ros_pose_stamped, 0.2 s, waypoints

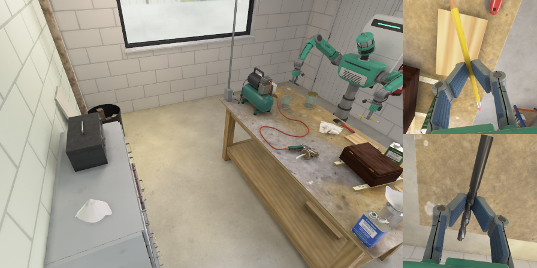R 564 -310 166, 0 0 -100, 100 -4 0, 10. L 571 536 220, 0 0 -100, -92 -38 0, 7. Base. Camera 2439 1376 1236, -33 -72 -61, -91 41 1
right_pose: {position: {x: 0.5640, y: -0.3101, z: 0.1665}, orientation: {x: -0.719, y: -0.695, z: 0.000, w: 0.001}}
right_gripper: {position: 0.0102}
left_pose: {position: {x: 0.5706, y: 0.5361, z: 0.2201}, orientation: {x: 0.831, y: -0.556, z: 0.000, w: 0.002}}
left_gripper: {position: 0.0066}
base: {forward: 0.0000, left: 0.0000, turn_left: 0.000}

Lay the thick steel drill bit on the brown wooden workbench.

right_pose: {position: {x: 0.5720, y: -0.3305, z: 0.0966}, orientation: {x: -0.721, y: -0.693, z: -0.002, w: -0.001}}
right_gripper: {position: 0.0067}
left_pose: {position: {x: 0.5911, y: 0.5769, z: 0.1361}, orientation: {x: 0.749, y: -0.662, z: 0.002, w: 0.001}}
left_gripper: {position: 0.0004}
base: {forward: 0.0000, left: 0.0005, turn_left: 0.000}
